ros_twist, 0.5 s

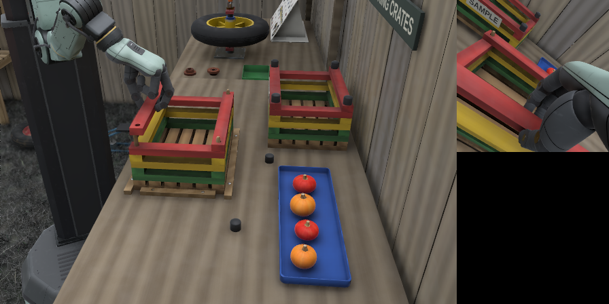R 437 172 1031, 0 1 -100, 48 88 0, 24, tips 19 35 148, 31 78 149, 8 78 150, -14 52 68. Base. Camera 1414 -59 1483, -78 35 -52, 41 91 0

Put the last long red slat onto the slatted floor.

twist: {linear: {x: -0.031, y: -0.007, z: -0.014}, angular: {x: 0.01, y: 0.00, z: -0.01}}
gripper: {position: 0.009}
thumb: {thumb_x: 0.000, thumb_y: 0.000, thumb_z: 0.000}
index: {index_x: 0.000, index_y: 0.000, index_z: 0.000}
middle: {middle_x: 0.000, middle_y: 0.000, middle_z: 0.000}
ring: {ring_x: 0.000, ring_y: 0.000, ring_z: 0.000}
cmd_vel: {linear: {x: 0.000, y: 0.000}, angular: {z: 0.000}}
